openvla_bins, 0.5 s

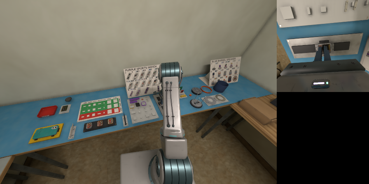R 228 104 961, 0 72 70, -25 -68 69, 6. Base. Camera 771, 0 -72 -70

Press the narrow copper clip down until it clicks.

126 119 120 128 128 128 61 128 128 128
